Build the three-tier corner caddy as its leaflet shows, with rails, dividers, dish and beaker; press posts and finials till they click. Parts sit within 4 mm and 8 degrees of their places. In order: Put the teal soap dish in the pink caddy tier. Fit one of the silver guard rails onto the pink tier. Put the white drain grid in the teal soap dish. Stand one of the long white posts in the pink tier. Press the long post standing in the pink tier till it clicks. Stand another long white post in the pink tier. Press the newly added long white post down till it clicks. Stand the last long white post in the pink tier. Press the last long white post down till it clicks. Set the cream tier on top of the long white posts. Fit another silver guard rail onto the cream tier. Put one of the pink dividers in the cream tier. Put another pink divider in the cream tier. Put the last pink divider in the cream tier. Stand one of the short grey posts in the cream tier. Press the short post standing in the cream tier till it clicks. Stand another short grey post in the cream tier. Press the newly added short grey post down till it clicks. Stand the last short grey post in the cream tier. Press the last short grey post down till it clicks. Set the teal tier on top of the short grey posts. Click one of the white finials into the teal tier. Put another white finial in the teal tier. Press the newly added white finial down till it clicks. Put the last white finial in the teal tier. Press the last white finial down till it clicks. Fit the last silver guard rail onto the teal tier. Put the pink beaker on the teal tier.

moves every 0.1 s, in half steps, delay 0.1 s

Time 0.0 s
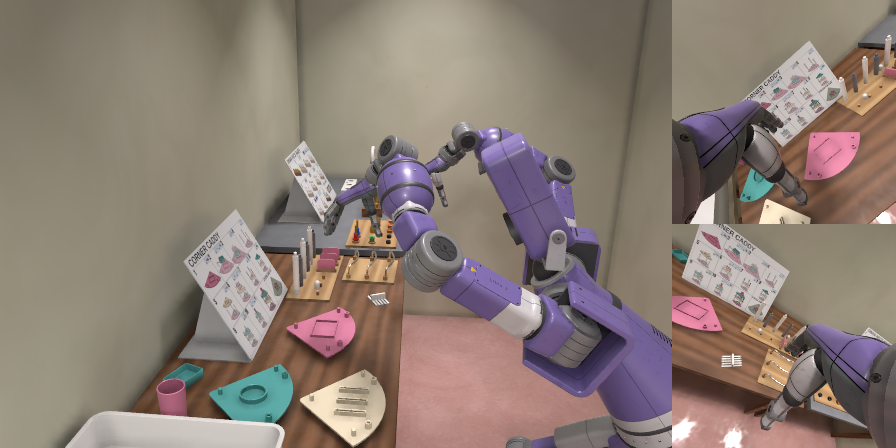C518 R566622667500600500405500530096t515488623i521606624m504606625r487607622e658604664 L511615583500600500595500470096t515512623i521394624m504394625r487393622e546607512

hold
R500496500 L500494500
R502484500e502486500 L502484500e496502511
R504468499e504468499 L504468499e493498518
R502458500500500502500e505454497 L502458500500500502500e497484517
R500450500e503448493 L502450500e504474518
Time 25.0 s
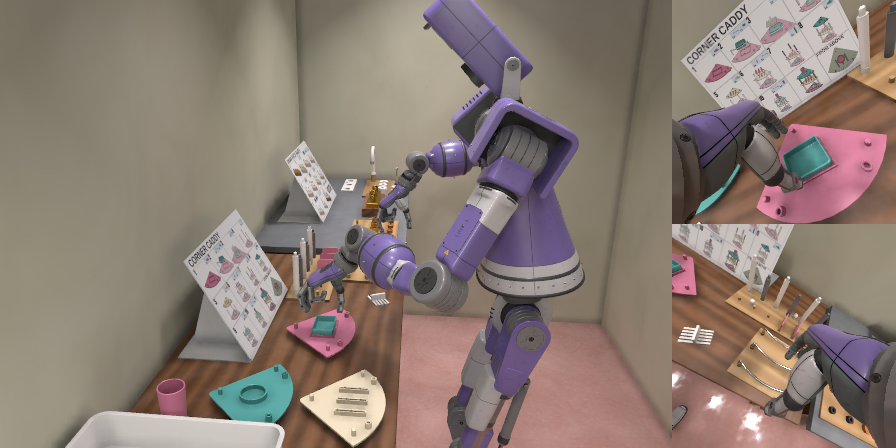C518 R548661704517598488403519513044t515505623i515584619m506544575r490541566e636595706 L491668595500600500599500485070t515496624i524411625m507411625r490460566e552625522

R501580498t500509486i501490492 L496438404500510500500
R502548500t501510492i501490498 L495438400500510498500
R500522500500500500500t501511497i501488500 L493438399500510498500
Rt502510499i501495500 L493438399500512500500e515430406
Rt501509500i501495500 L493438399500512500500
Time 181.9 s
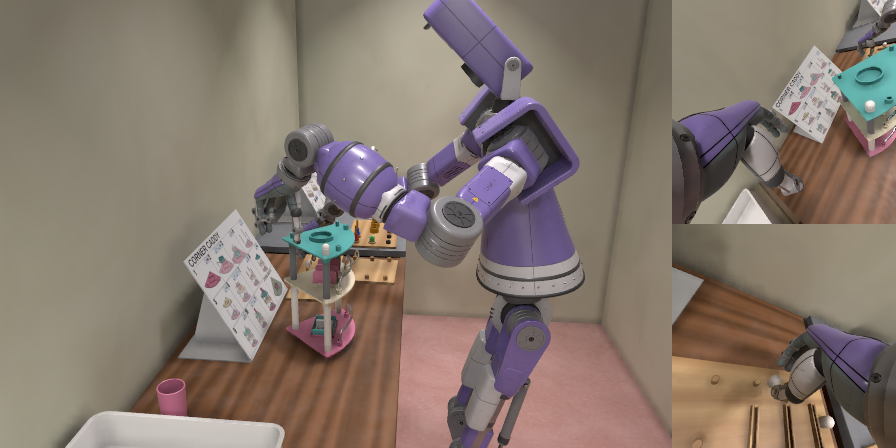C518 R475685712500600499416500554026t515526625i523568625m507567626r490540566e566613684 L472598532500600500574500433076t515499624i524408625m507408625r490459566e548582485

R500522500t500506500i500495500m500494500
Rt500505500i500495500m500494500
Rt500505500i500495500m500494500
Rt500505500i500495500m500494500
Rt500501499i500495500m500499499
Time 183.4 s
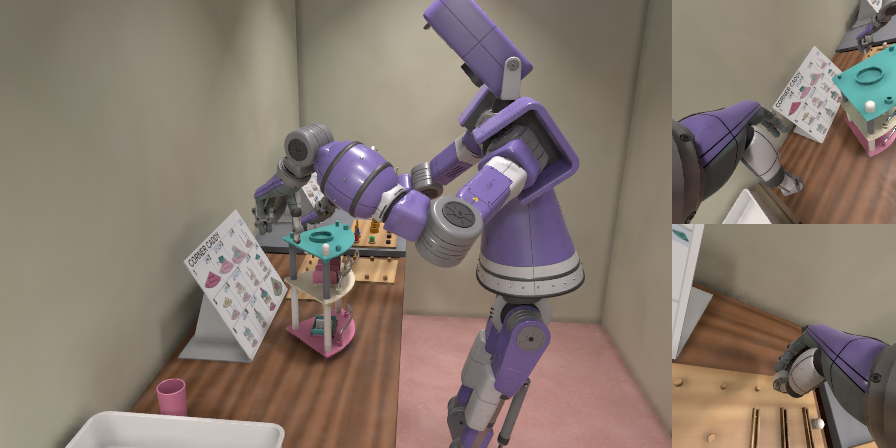C518 R475668704500600501413499549010t515534625i524557625m506559626r490540560e572613689 L472597532500600500574500433076t515499624i524408625m507408625r490459566e548582485

R496436394498482499500e501498504
R495434390500480498500m499491496r500501497e489494498
R494430386500478498500t500516495r500501498
R496430386498478499500
R496434388498480499500
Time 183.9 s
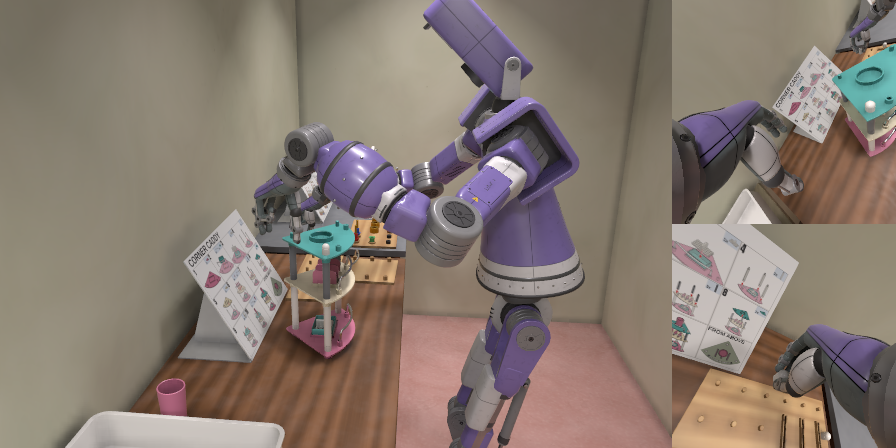C518 R474650674500600500405500532009t515534625i523558625m506559626r490542557e569613688 L472597532500600500574500433076t515499624i524408625m507408625r490459566e548582485

R494432386500480500500i499493498r500501499
R494432386500478500500
R496432388498478499500
R497434392498480499500
R495432390500480500500e444476455
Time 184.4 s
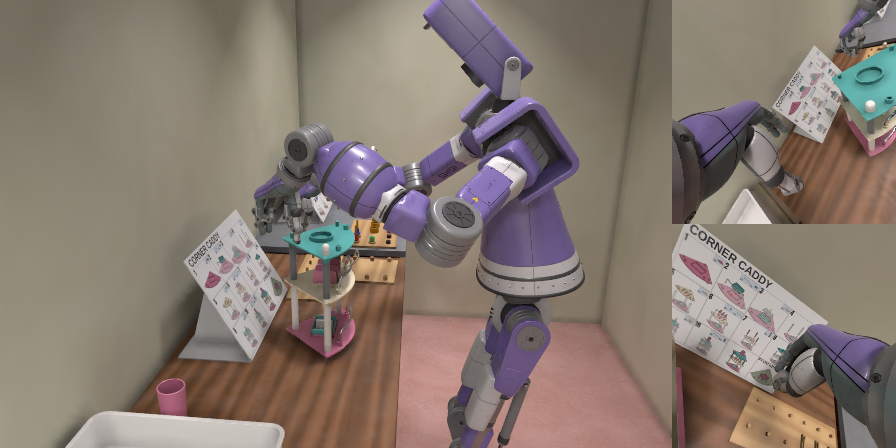C518 R473633646500600500401500515009t515534625i523558625m506559626r490543556e560611681 L472598532500600500574500433076t515499624i524408625m507408625r490459566e548582485

R495434390500480500500
R497434392500480498500
R497432390500480498500
R496436396500480500500e448454446
R498450410498484500500e458446469
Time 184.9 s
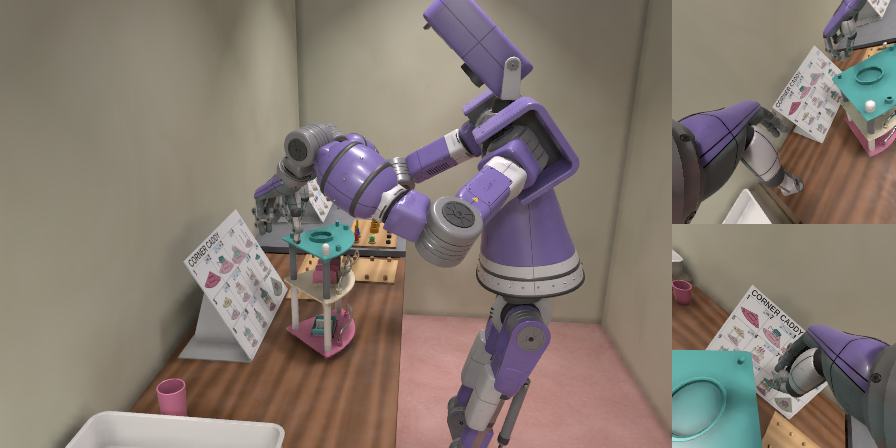C518 R472615616500600500400500496009t515534625i523557625m506559626r490543556e545604665 L472598532500600500574500433076t515499624i524408625m507408625r490459566e548582485

R498468431498488500500e467450483
R499500459498492500500e486478491
R500524482
R499520494500498500500
hold
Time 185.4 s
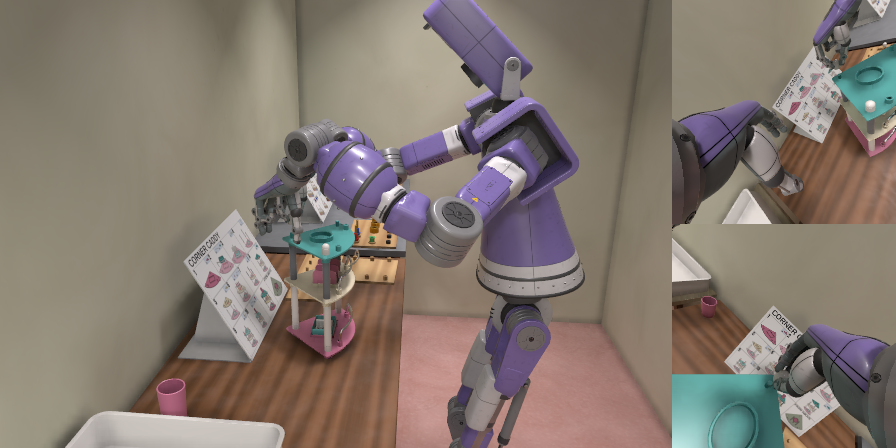C518 R472612603500600500401500488009t515534625i523557625m506559626r490543556e538595660 L472598532500600500574500433076t515499624i524408625m507408625r490459566e548582485

R500502500
hold
hold
Rt499515495
hold
hold
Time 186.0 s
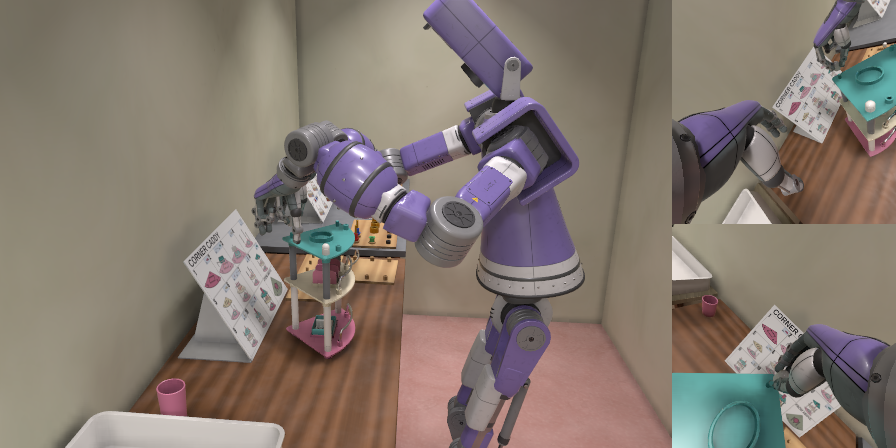C518 R472613603500600500401500487009t515534625i523557625m506559626r490543556e538596660 L472598532500600500574500433076t515499624i524408625m507408625r490459566e548582485

R502508500499500502500
R504516499497500503500
R504522499
R502522500
R500520500
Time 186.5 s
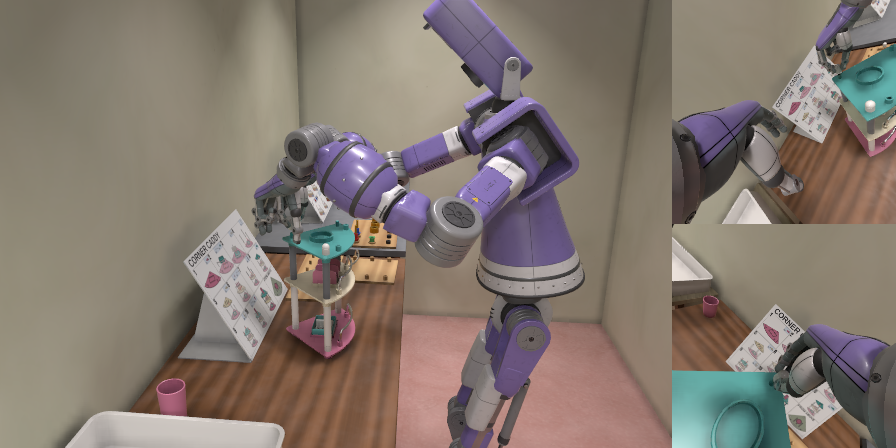C518 R473616602499600499401499487009t514534625i523557625m506559626r490543556e540599661 L472598532500600500574500433076t515499624i524408625m507408625r490459566e548582485

R498516500
R500510500
hold
hold
R500506500t500508498i499497499m500495498
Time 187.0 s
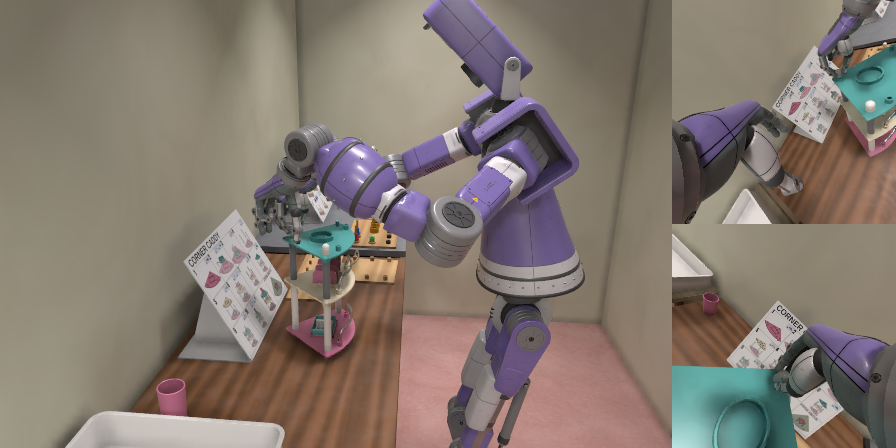C518 R472619602499600499401499487009t514534625i523557625m506559626r490543556e541600661 L472598532500600500574500433076t515499624i524408625m507408625r490459566e548582485

R500510500t501500500i500499500m500499500
R500508500t500499500i500501500m500501500
R500502500t500499500i500502500m500502500
R500482500t500499500i500503500m500503500
R498466500t500498500i500503500m500503500
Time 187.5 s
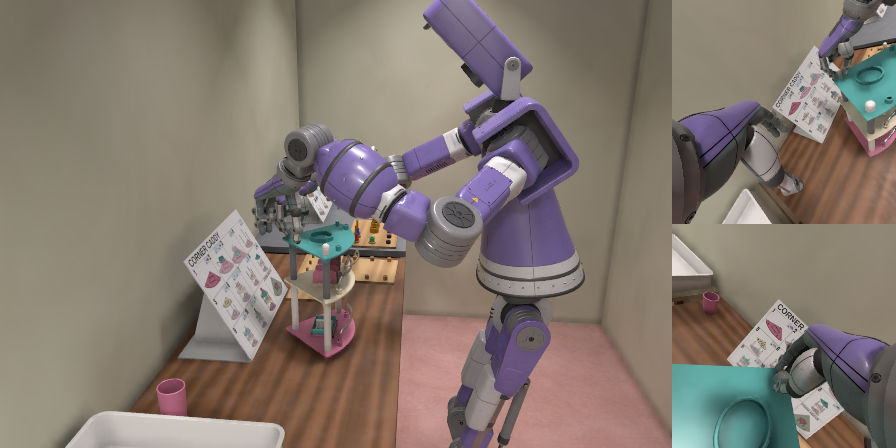C518 R472621602499600499401499487013t515532625i524559626m506561626r490543556e541600661 L472598532500600500574500433076t515499624i524408625m507408625r490459566e548582485

R485468497t500493499i500509499m500508499r500499504
R472482496t500492499i500509500r500499505
R471500499i500507500r500499505
R477514499t500497500r500499506
R487522499r500499505
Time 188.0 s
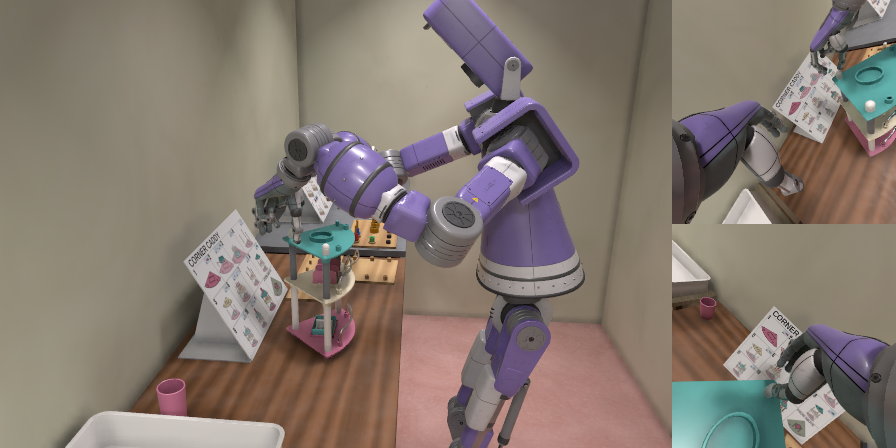C518 R467616602499600499401499487030t515524624i524569625m506569625r490541561e538596658 L472598532500600500574500433076t515499624i524408625m507408625r490459566e548582485

R496526501r500499504 L500500500
R500528500t501503500
hold
R499526502
Rt503503501
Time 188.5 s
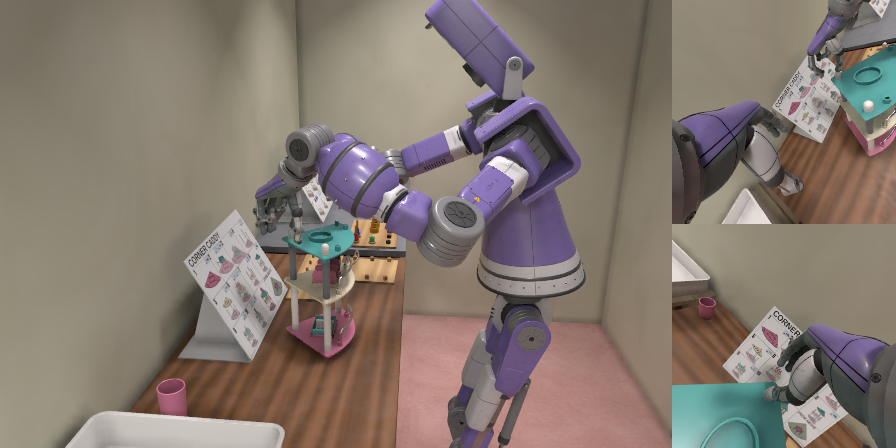C518 R466616601499600498401499487032t513523624i524569625m506570625r490540565e538596657 L473598532500600500574500433076t515499624i524408625m507408625r490459566e548582485

R499522502
R499504502
R499484504
R501470514499502504500t503503500
R506470527499504504500t500499500i500501500m500501500
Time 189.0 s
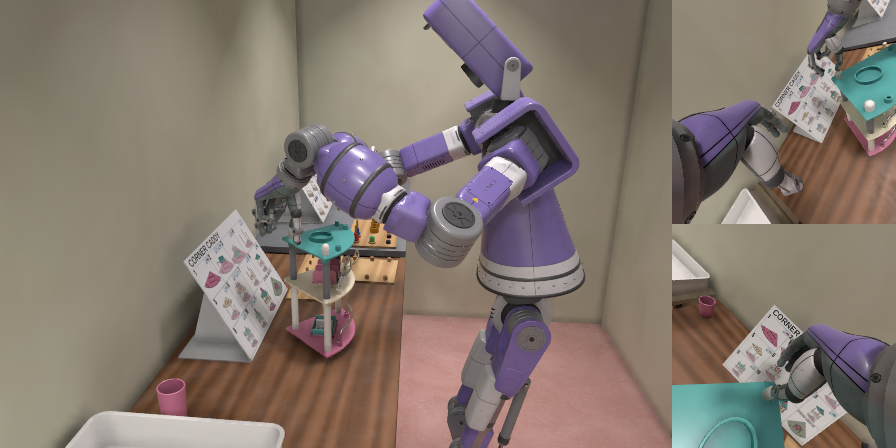C518 R466614602500600499401500487029t516525625i524569625m506570625r490540566e537595658 L472598532500600500574500433076t515499624i524408625m507408625r490459566e548582485

R512496553500506502500
R518526576500508500500e530516559
R520546596500510498500e544526574
R523550608500512498500e553528576
R524554611500514500500
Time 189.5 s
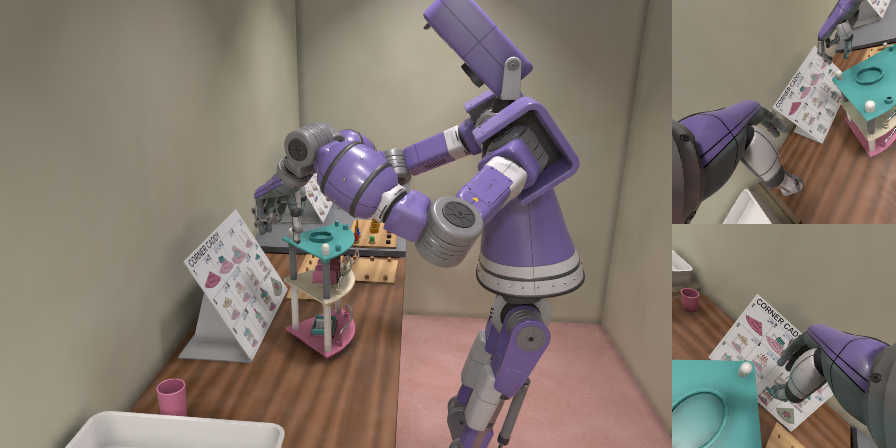C518 R471618622499600499400499495031t516524625i524570625m506571625r490540566e547600675 L472598532500600500574500433076t515499624i524408625m507408625r490459566e548582485

R524550611500512500500
R524552613501512498500
R524554613501512498500
R523552610500512500500
R524552613500514500500
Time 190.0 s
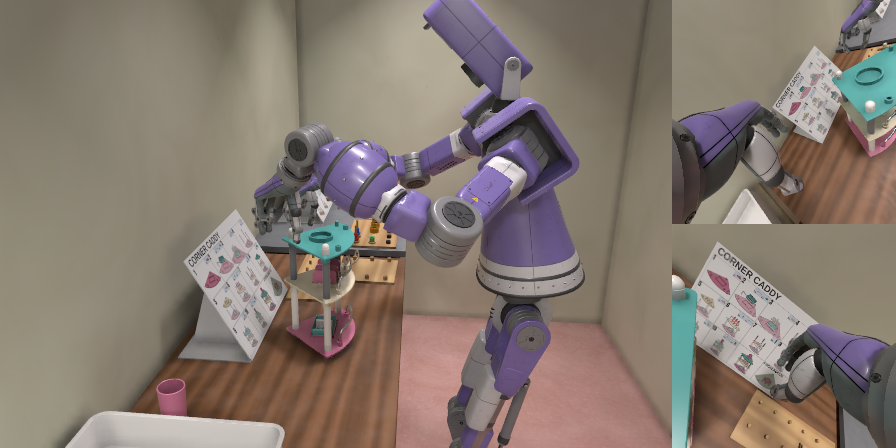C518 R477633653499600499400499507031t516524625i524570625m506571625r490540566e566605693 L472597532500600500574500433076t515499624i524408625m507408625r490459566e548582485

R524552611500514500500e562492547
R524554611500514500500
R526552613500512498500
R526552613501512498500
R525554615502514500500
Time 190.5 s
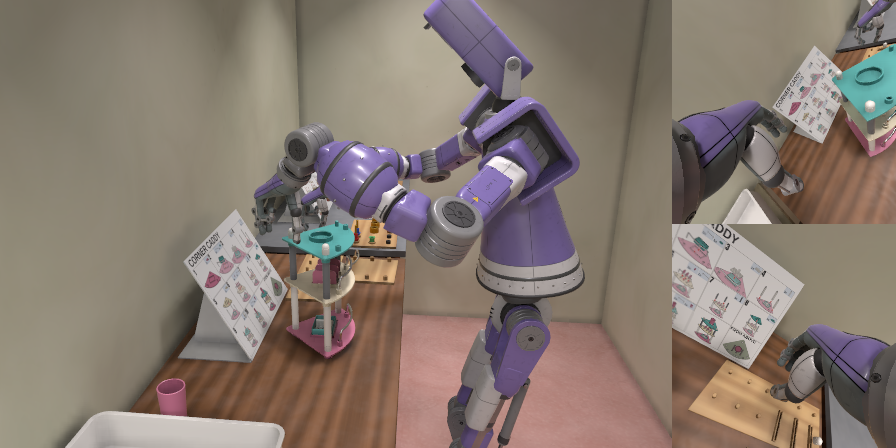C518 R484647684500600499402500519031t516524625i524570625m506571625r490540566e582602703 L472598532500600500574500433076t515499624i524408625m507408625r490459566e548582485

R524554613500514500500
R524552611500512500500
R525552609500512500500
R526552613502514500500
R523550610502512500500
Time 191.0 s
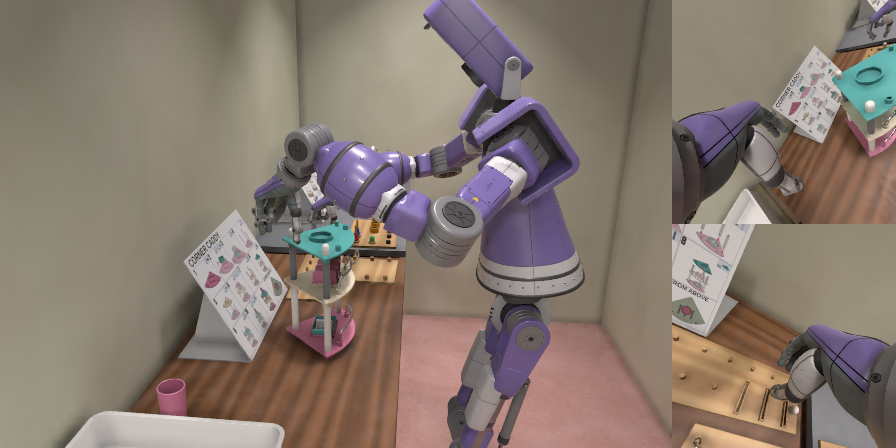C518 R490660713500600499405500530031t516524625i524570625m506571625r490540566e588601706 L472598532500600500574500433076t515499624i524408625m507408625r490459566e548582485

R519548590500510500500
R514546569500508502500
R509546539502506501500
R504542518
R501528504
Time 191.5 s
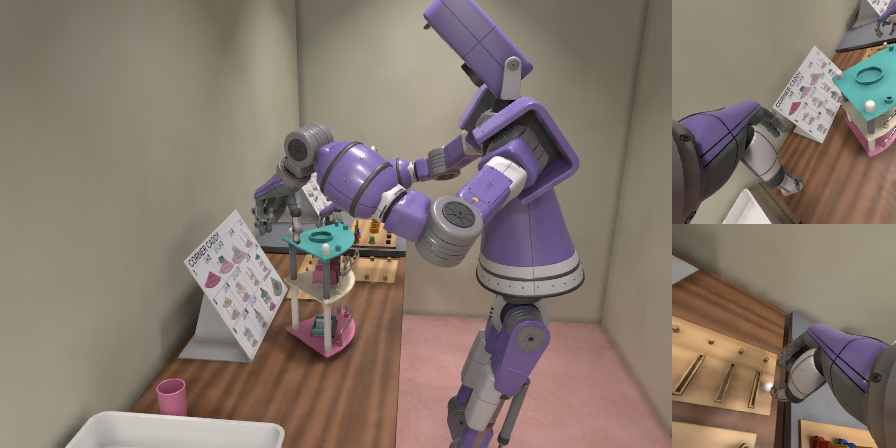C518 R495675735500600499408500539031t516524625i524570625m506571625r490540566e585604703 L472598532500600500574500433076t515499624i524408625m507408625r490459566e548582485

hold
hold
hold
hold
R498524500
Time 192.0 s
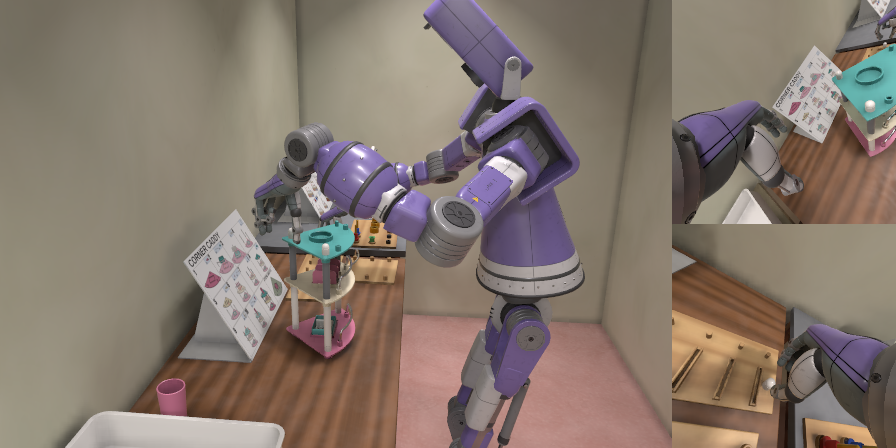C518 R495677735500600500408500539031t516524625i524570625m506571625r490540566e584605703 L472598532500600500574500433076t515499624i524408625m507408625r490459566e548582485

R496548501500500498500t499505500i500497500m500497500
R496552501t499507500i500495500m500495500
R498542500m500495500
R500524500t500506500i500495500m500495500
Rt500506500i500495500m500495500
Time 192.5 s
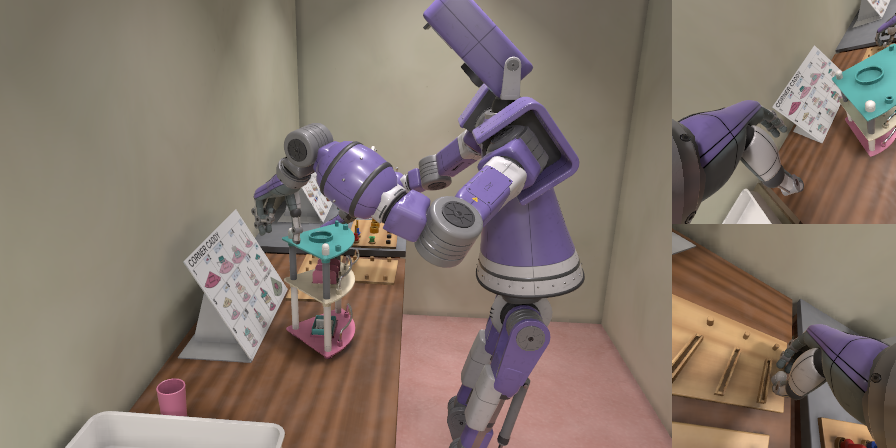C518 R495687735500600499408501539021t515530625i524566625m506566626r490540566e578608698 L472598532500600500574500433076t515499624i524408625m507408625r490459566e548582485

Rt500506500i500495500m500495500
Rt500506500i500495500m500495500
Rt500501499m500499500
Rt501508497i500498499m500497498
Rt501513495i499496498m500495497r500500497
